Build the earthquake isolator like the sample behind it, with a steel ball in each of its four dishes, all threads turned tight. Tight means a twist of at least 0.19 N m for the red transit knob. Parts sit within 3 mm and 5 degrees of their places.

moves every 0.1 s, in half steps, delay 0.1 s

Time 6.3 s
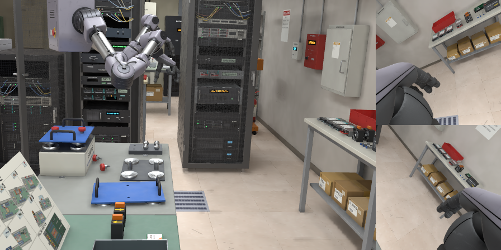C514 R473564764500600500589500546096t515488623i526605624m505606625r489540566l473537560e431551681 L466540884500600500411500454096t515512623i526395624m505394625r484394622l460398603e401548835

B534546452
B532543455
B531542456
B528538461
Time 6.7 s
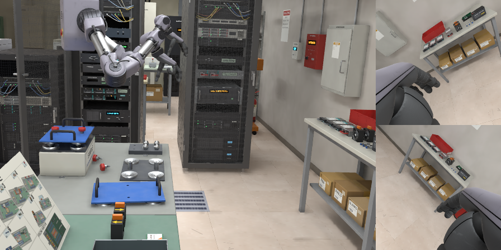C514 R475564771500600500595500532096t515488623i526605624m505606625r489540566l473537560e420551695 L485540891500600500405500467096t515512623i526395624m505394625r484394622l460398603e414548851

B525535464
B523532467
B521528470
B518525474
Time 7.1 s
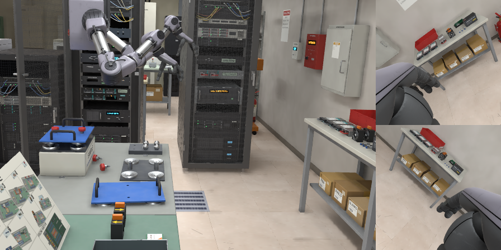C514 R476564776500600500597500522096t515488623i526605624m505606625r489540566l473537560e414551707 L499540894500600500403500477096t515512623i526395624m505394625r484394622l460398603e425548863

B515522478
B512518482
B510514485
B507509490
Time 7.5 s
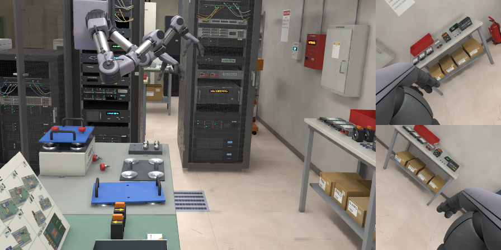C514 R478564778500600500599500516096t515488623i526605624m505606625r489540566l473537560e411551714 L508540895500600500401500484096t515512623i526395624m505394625r484394622l460398603e433548869

B504506494
hold
hold
hold
